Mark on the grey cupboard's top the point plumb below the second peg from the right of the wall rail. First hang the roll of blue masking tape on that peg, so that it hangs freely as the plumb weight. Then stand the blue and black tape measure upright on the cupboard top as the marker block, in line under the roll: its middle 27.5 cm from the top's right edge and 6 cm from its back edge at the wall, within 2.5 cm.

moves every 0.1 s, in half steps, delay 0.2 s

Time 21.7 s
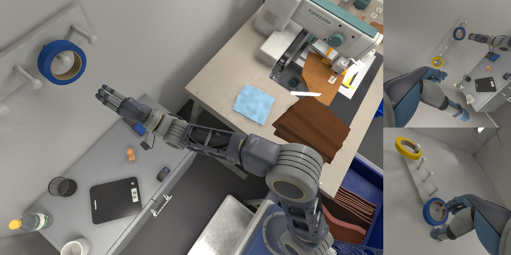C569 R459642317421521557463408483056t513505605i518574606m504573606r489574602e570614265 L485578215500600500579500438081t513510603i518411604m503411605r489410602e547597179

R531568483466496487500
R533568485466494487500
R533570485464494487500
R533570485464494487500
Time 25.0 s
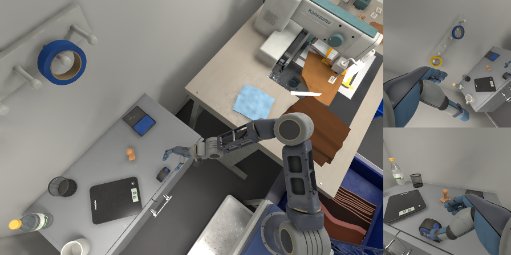C569 R500748295451566443424500565056t513505605i518574606m504573606r489574602e596659307 L485585215500600500579500438081t513510603i518411604m503411605r489410602e549604179

R502514499 L500514498e486526505
Le495506503
L503498497
hold
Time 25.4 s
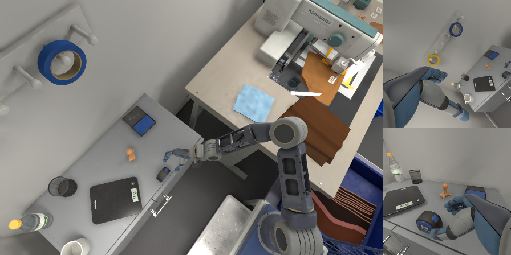C569 R500753295451566443424500565056t513505605i518574606m504573606r489574602e597663307 L485590215500600500579500438081t513510603i518411604m503411605r489410602e547609179

R500500498
hold
R496506493
R487512484500498500500
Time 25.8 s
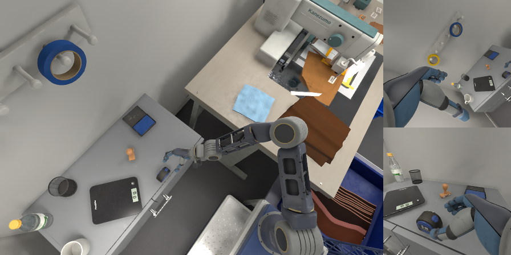C569 R500753294451566443424500565056t513505605i518574606m504573606r489574602e596664307 L485590215500600500579500438081t513510603i518411604m503411605r489410602e548609179

R481518479
R480522474
R482524475
R485522478
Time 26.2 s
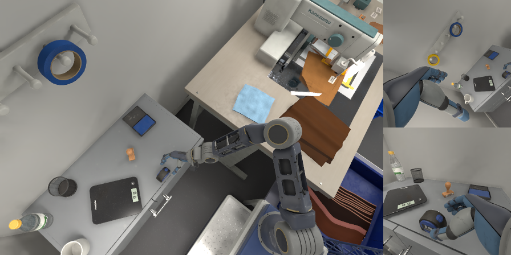C569 R496758290452566442423500564056t513505605i518574606m504573606r489574602e590666306 L485590215500600500579500438081t513510603i518411604m503411605r489410602e548609179

R488520481
R490516483
R493508488
hold
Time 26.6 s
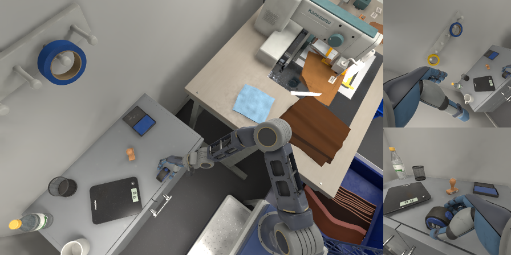C569 R492762286452566442423500564056t513505605i518574606m504573606r489574602e583668306 L485590215500600500579500438081t513510603i518411604m503411605r489410602e548609179

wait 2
Rt500505500i500497500m500495500r500495500
hold
Ri500497500m500495500r500495500
Rt500504500i500496500m500495500r500495500
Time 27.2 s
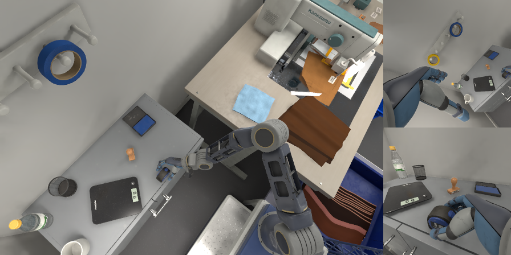C569 R492763286452566442423500564053t513507605i518572606m504571606r489572602e582668305 L485590215500600500579500438081t513510603i518411604m503411605r489410602e548609179

Rt500504500m500495500r500495500
Rt500504500i500496500m500494500r500495500
Rt500504500i500495500m500494500r500495500
Rt500504500i500495500m500494500r500495500
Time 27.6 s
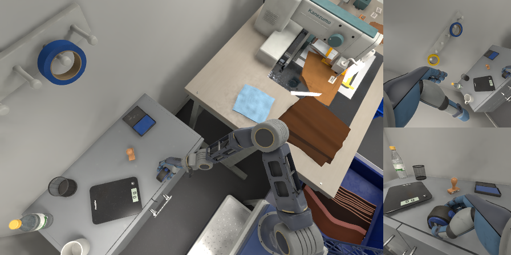C569 R492763286452566442423500564043t513512605i518568606m504565606r489566602e582668305 L485590215500600500579500438081t513510603i518411604m503411605r489410602e548609179

Rt500504500i500495500m500499500r500495500
Rt500504500i500494500r500494500
Rt500504500i500494500r500495500
Rt500502500i500493500r500499500
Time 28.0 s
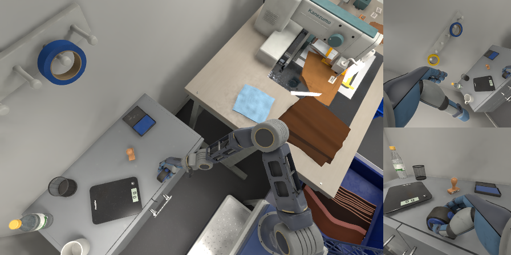C569 R492763286452566442423500564033t513516605i518563606m504561606r489560602e582668305 L485590215500600500579500438081t513510603i518411604m503411605r489410602e548609179

Rt499500500i500493500
Rt500505499i500497499m500498499r500498499
Rt501520495i500490497m500494498r500497499
Rt503534488i499483494m500490497r500495499
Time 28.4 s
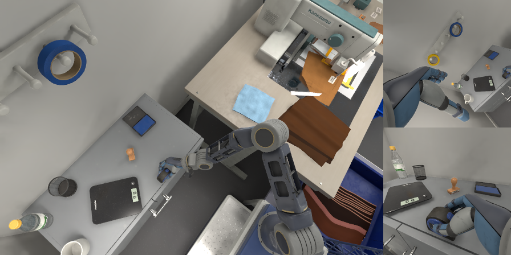C569 R492763286451566442423500564031t513515605i518557606m504562606r489558603e582668305 L485590215500600500579500438081t513510603i518411604m503411605r489410602e548609179

R502492499t504538485i499479492m500490497r501495499
R500474498t504536485
R498448501t504536485i500477491m500491497r501494498
R495422505500502500500
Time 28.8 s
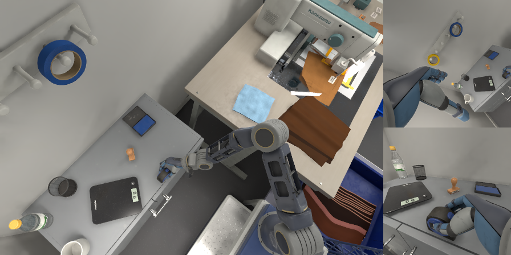C569 R492762286452566442423500564026t513519604i517557606m504558605r489558602e583667305 L485590215500600500579500438081t513510603i518411604m503411605r489410602e548609179

R487408511500506500500
R472412522500510500500
R454426536500516500500
R438444548500522500500
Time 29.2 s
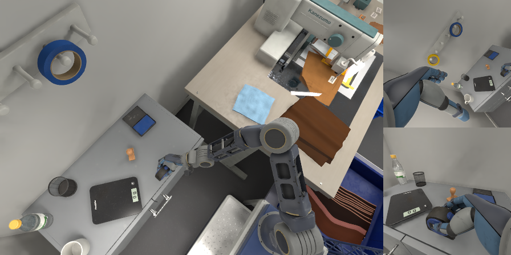C569 R490745288450566444425500567026t513518605i521556605m504557605r490558602e586654300 L485590215500600500579500438081t513510603i518411604m503411605r489410602e548609179

R426464556500524500500
R418484562501528502500
R418494564501530502500
R417496566500530500500
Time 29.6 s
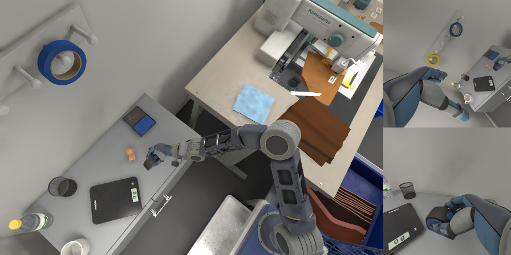C569 R475735300441566453437500578026t513518605i522556605m504557605r490558602e575650294 L485590215500600500579500438081t513510603i518411604m503411605r489410602e548609179

R417498566500530500500
R416498565502530500500
R418500564502530500500t505537483i495478491
R420508563500528500500
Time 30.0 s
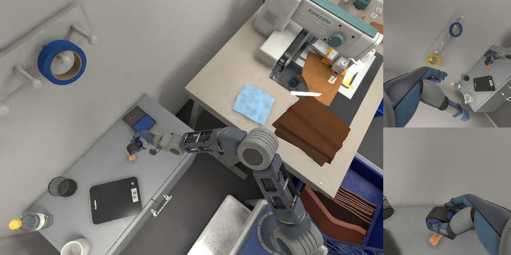C569 R456735316432565467456500590026t513518605i522556605m504557604r490558602e557656286 L485590215500600500579500438081t513510603i518411604m503411605r489410602e548609179

R425522560500526500500
R435542552502524500500
R449558539502518500500t502535484r500496499
R467570523502512500500
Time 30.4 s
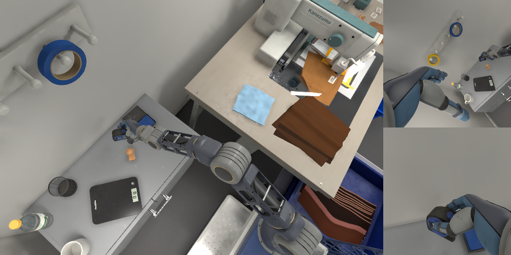C569 R439739330427565481475501597025t516520604i516558606m503557604r490556602e540672277 L485590215500600500579500438081t513510603i518411604m503411605r489410602e548609179

R484570513502508500500
R497556505
R501534502t500535485m501491497
R504514501
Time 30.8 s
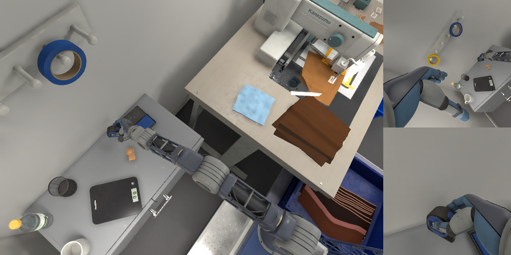C569 R432754335426566487483500598025t516520604i516558606m503557604r489556602e533691274 L485590215500600500579500438081t513510603i518411604m503411605r489410602e548609179

hold
hold
R502496500
hold
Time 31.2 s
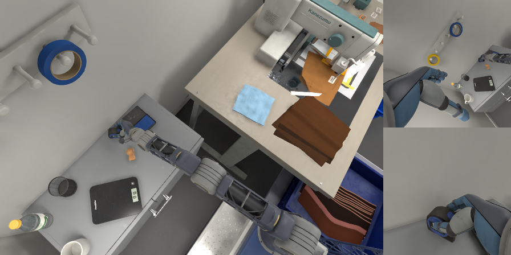C569 R432757335425565487483500599025t515520604i516558605m503557605r489556602e533693274 L485590215500600500579500438081t513510603i518411604m503411605r489410602e548609179

R502498499t500535485r501496499
R502502499
R502506499
R502506499
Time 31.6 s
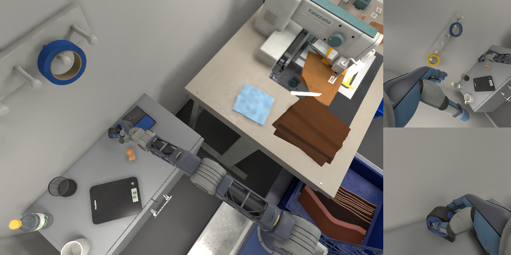C569 R432758335426566487483500599025t514520604i516558605m504557605r489556602e533694274 L485590215500600500579500438081t513510603i518411604m503411605r489410602e548609179

R502504500
R502504500t500535485
R502506499
R502506499
